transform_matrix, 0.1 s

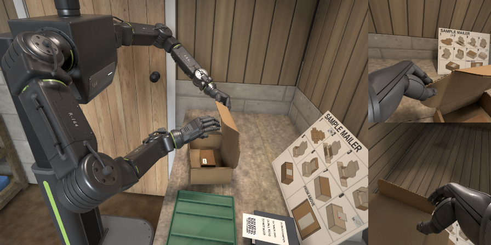R 485 1 1041, 76 52 -39, 46 1 89, 50, tips 13 8 104, 17 71 105, 3 70 106, -11 71 102, -23 72 92. L 544 235 998, 11 -73 -67, -99 -14 0, 0, tips 13 -32 105, 17 -43 106, 3 -44 105, -10 -42 103, -23 -40 92. Base. Camera 465 -686 1440, -9 87 -48, 99 11 2
right matrix: -0.470 0.456 0.756 0.485 0.851 0.009 0.525 0.001 0.233 0.890 -0.392 1.041; gripper: 0.050; thumb: 0.013 0.008 0.104; index: 0.017 0.071 0.105; middle: 0.003 0.070 0.106; ring: -0.011 0.071 0.102; little: -0.023 0.072 0.092
left matrix: 0.096 -0.990 0.107 0.544 -0.668 -0.144 -0.730 0.235 0.738 -0.001 -0.675 0.998; gripper: 0.000; thumb: 0.013 -0.032 0.105; index: 0.017 -0.043 0.106; middle: 0.003 -0.044 0.105; ring: -0.010 -0.042 0.103; little: -0.023 -0.040 0.092
base: 0.000 0.000 0.000

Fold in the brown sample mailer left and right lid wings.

right matrix: -0.379 0.736 0.561 0.499 0.814 -0.022 0.580 -0.041 0.439 0.677 -0.591 1.043; gripper: 0.051; middle: 0.003 0.071 0.105; little: -0.023 0.072 0.091
left matrix: 0.098 -0.989 0.108 0.544 -0.668 -0.145 -0.730 0.235 0.738 0.000 -0.675 0.998; gripper: 0.001; thumb: 0.013 -0.044 0.101; index: 0.016 -0.034 0.102; middle: 0.004 -0.043 0.104; ring: -0.010 -0.040 0.101
